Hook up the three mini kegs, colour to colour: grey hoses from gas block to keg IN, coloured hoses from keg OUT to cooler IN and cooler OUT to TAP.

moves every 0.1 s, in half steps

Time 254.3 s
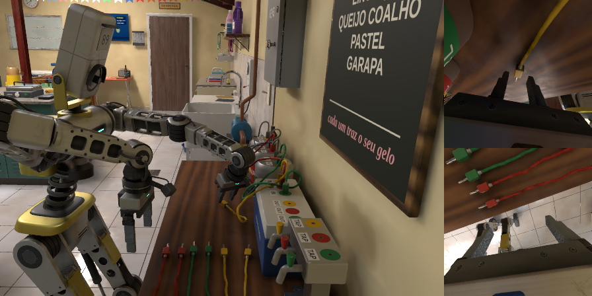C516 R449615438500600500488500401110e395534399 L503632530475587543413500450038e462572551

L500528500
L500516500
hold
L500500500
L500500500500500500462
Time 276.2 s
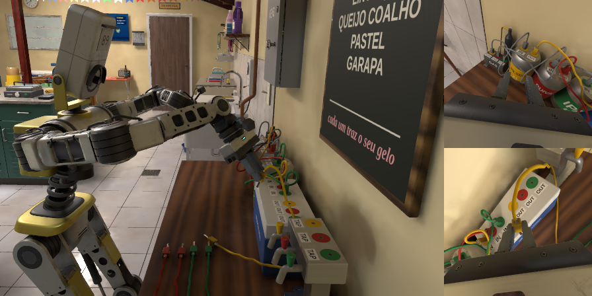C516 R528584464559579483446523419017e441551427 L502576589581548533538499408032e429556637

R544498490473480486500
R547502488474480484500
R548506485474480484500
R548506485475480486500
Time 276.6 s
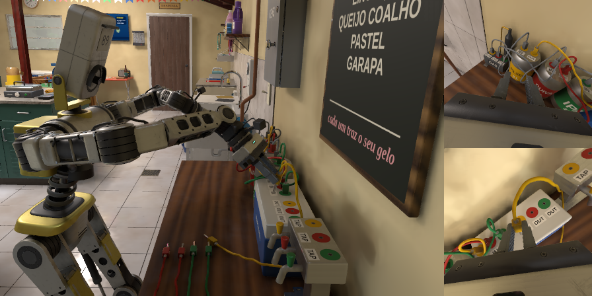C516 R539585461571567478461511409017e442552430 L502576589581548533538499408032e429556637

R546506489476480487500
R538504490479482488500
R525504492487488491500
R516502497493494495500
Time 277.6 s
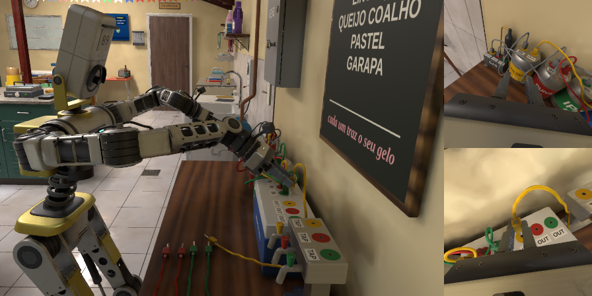C516 R547586459578558478473500404017e444554431 L502576589581548533538499408032e429556637

R500484500
R500474500
R500470500
R500474500
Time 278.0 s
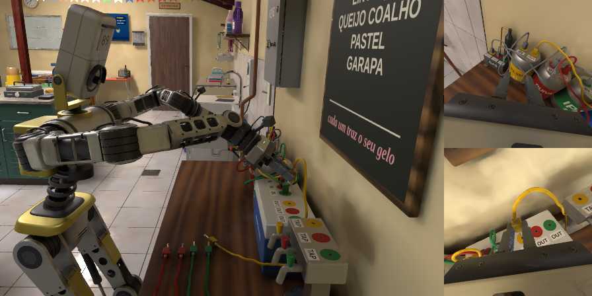C516 R547581459578558478472500404017e444552432 L502576589581548533538499408032e429556637

R500480500
hold
hold
R500500500
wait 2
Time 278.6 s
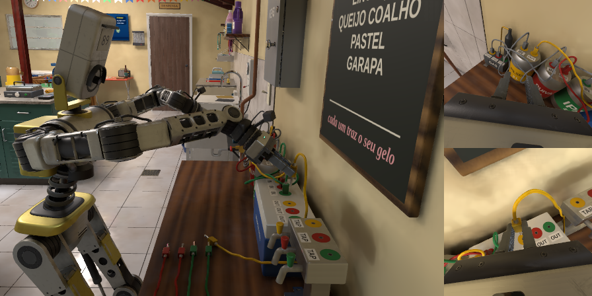C516 R547578459578558478472500404017e443551432 L502576589581548533538499408032e429556637

R500510500
R500520500
R499524498498500501500
R499522498499500503500
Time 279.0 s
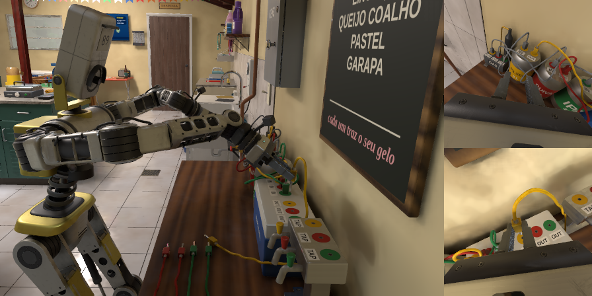C516 R547581459578558478472500404017e444552432 L502576589581548533538499408032e429556637

R500522500
R498522501
R498522501
R500522500501500502500
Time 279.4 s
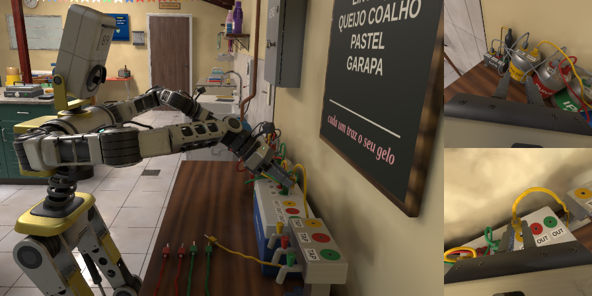C516 R546586459578559478472500404017e444554431 L502576589581548533538499408032e429556637

R500520500
R500518500
R500518500
R500516500
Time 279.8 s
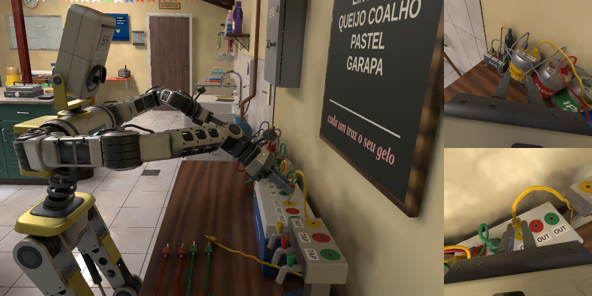C516 R546591459577560478472500404017e444556431 L502576589581548533538499408032e429556637

R506510499
R510514497
R505518497500500504500
R501522497
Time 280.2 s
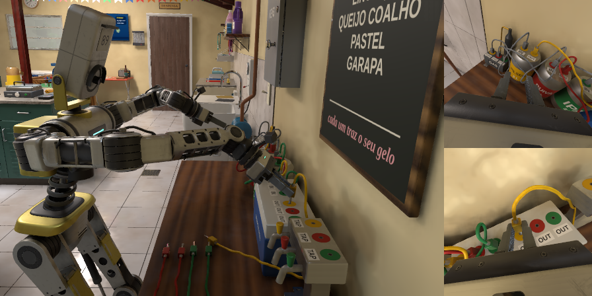C516 R547592459577560478472500404017e445557432 L502576589581548533538499408032e429556637

R501534497500500504500
R499544498502500508500
R499556498501500511500
R501568497502500513500
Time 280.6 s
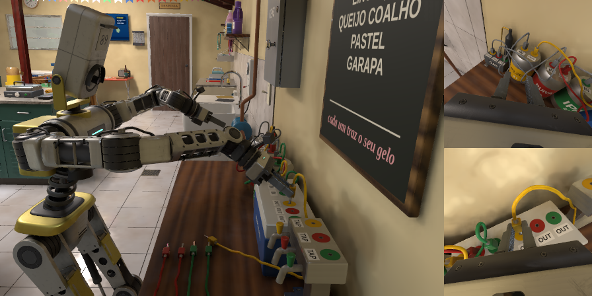C516 R547592459578558478473500404017e445558431 L501576589582547533538499408032e429555637

R500580496502500517500
R502590495503500521500
R502602495
R502612495503502523500
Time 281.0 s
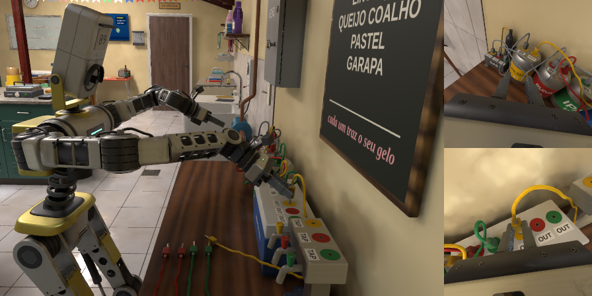C516 R546597460577560479473500404017e445560432 L501575589582547533538498408032e429556637

R504580494500502513500
R502564495500500509500
R502548495501500506500
R503528496499500503500
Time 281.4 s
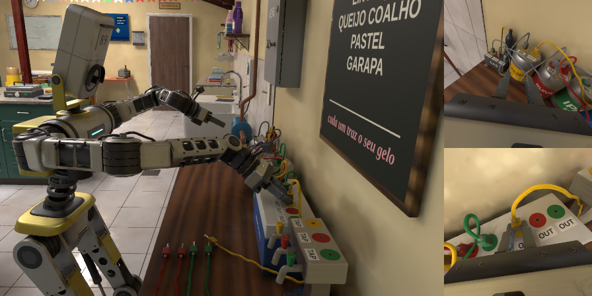C516 R546598460578559478473500404017e445560431 L501576589582547533538499408032e429556637

R503508496499500498500e499492498
R501490497498500496500
R501486497497500495500
hold
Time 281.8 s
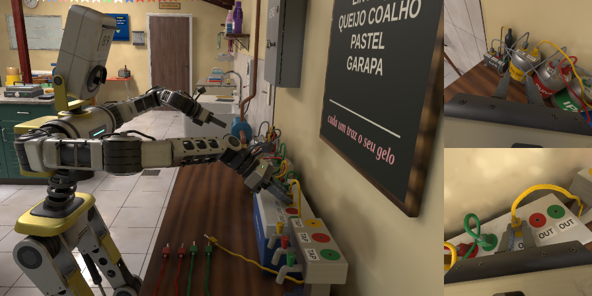C516 R546598460578559478473500404017e444559431 L502576589581548533538499408032e429556637

hold
hold
hold
R501492497499500498500
R499498498499500498510
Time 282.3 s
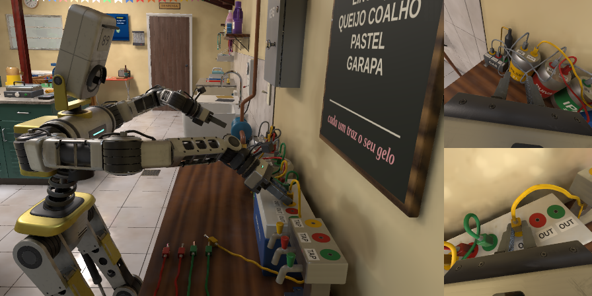C516 R546598460578559478473500404017e444559431 L502576589581548533538499408032e429556637

R499500498
hold
R501504502498500501500
R501502502
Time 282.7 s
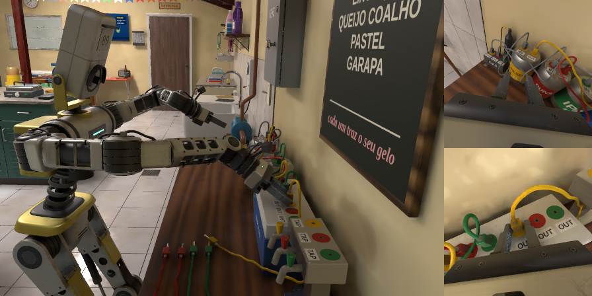C516 R547598459578558478473499404027e444559431 L502576589581548533538499408032e429556637

R502496499
R503492496
R504492496
R505494497
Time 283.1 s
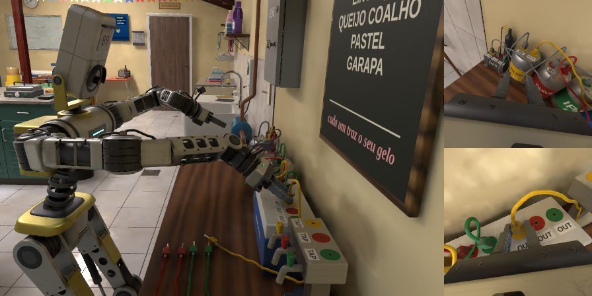C516 R547597459578558477473499404027e444558431 L502576589581548533538499408032e429556637

hold
R500500500
R499500498500500500473
hold
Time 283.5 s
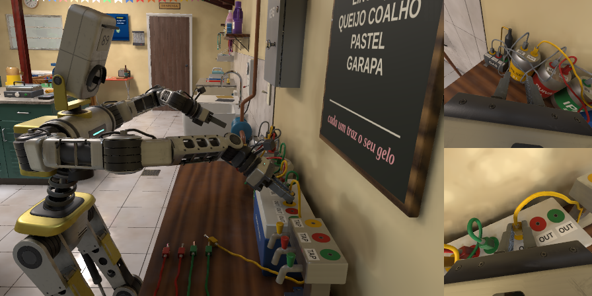C516 R548597459578558478473499404017e445558431 L502576589581548533538499408032e429556637

hold
hold
R500502496501500502500
R500512496501500506500
R500524496503502510500
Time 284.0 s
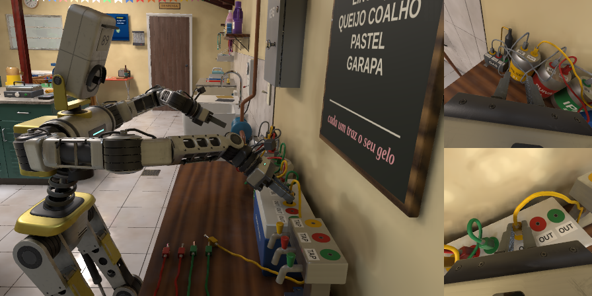C516 R548597459578559479474500404017e445558431 L502576589581548533538499408032e429556637

R497536495501502511500
R496548493502502513500
R496560493501502515500
R495570494502502517500
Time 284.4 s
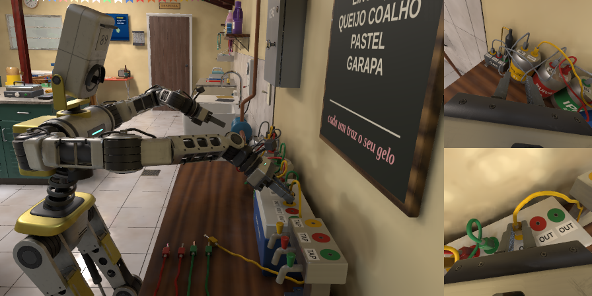C516 R548597459577560478473500404017e445559432 L501576589582547533538499408032e429555637

R495572494500500513500
R493568495501500511500
hold
hold
hold
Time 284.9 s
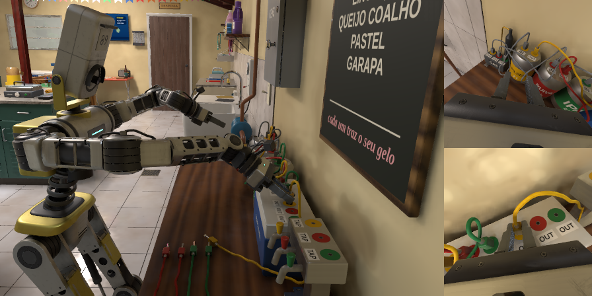C516 R548597459578558479474500404017e445559432 L501576589582548533538499408032e429556637

R495552494501502511500
R497534495500502509500
R497512495499502503500
R500494496499500498500
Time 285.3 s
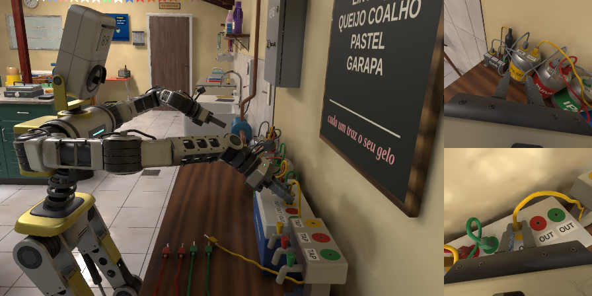C516 R548597459578558479473500404017e445559431 L502576589581548533538499408032e429556637

R500490496
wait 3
R500488496498502496500
hold
hold
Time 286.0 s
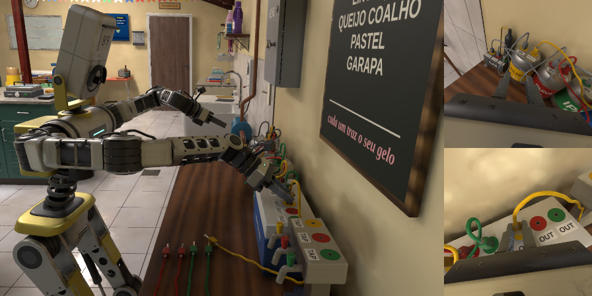C516 R548597459578559479474500404017e444558431 L502576589581548533538499408032e429556637

R498498501500500500500
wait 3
R497498499500500500513
hold
hold
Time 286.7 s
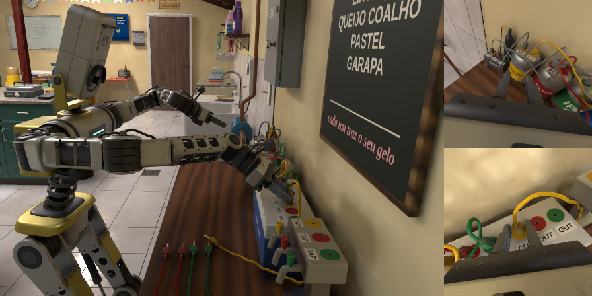C516 R547597459578558479474500404030e444558431 L502576589581548533538499408032e429556637

hold
hold
R492494502499500498500
R481486503
R462480505501502502500
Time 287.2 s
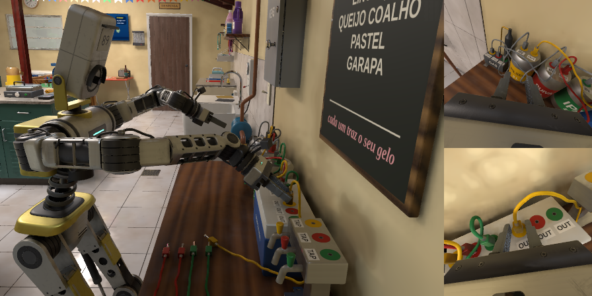C516 R545595460579558479474500404030e444557429 L502576589581548533538499408032e429556637

R444480514504504509500
R434482519512506516500
R429486519518508522500
R427490518520510526500
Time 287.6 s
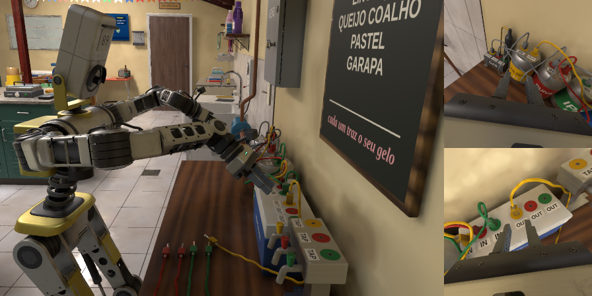C516 R531591463571568480469505405030e440553424 L502576589581548533538499408032e429556637

R427494518520510528500
R425500515521510530500
R424506509521510530500
R424512504521510530500
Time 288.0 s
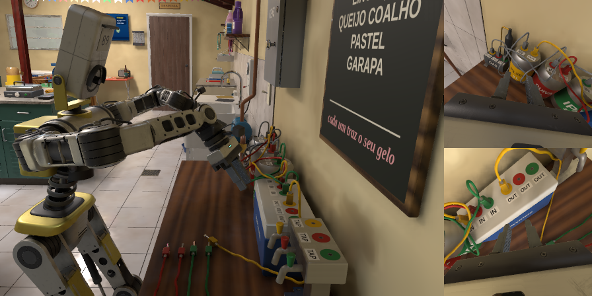C516 R515591466554583487460512409030e436551420 L502576589581548533538499408032e429556637

R422518500523510529500
R423522498522510527500
R423520498520510528500
R426522499521510530500
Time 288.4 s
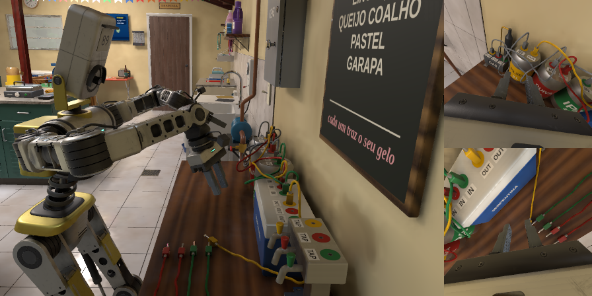C516 R498595466535594499451517415030e431553413 L502576589581548533538499408032e429556637

R428522500521510530500
R442526500520510528500
R458532501520510528500
R479540502520510528500e496520493
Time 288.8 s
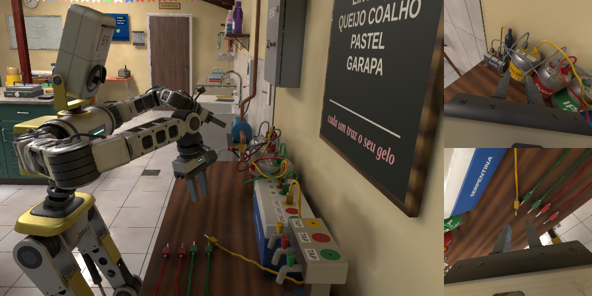C516 R485601466515598512440518422030e427557408 L502576589581548533538499408032e429556637

R495546503522510527500e504524500
R513552503522510527500e516530510
R525558506520510528500
R532558506520508526500
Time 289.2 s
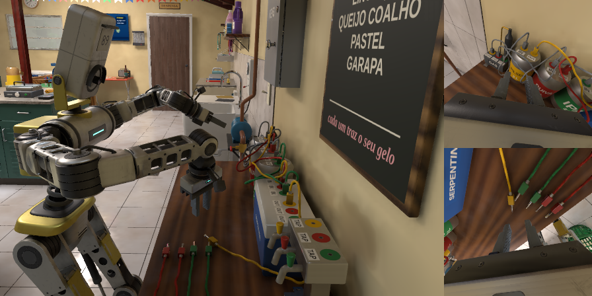C516 R487612466495596528431517430030e430563410 L502576589581548533538499408032e429556637

R534558506520508526500
R529550504518508522500
R524542504515508517500
R517530503511506513500
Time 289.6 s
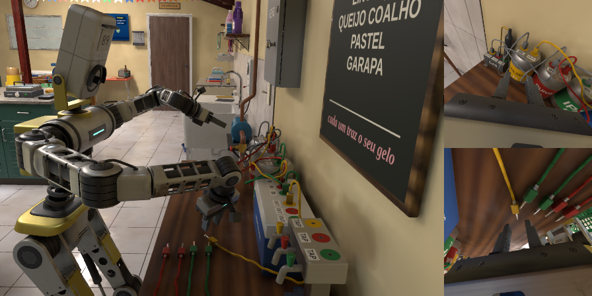C516 R493623467481589542424513436030e437572418 L502576589581548533538499408032e429556637

R510518502506504508500
R505508502502502504500
hold
hold
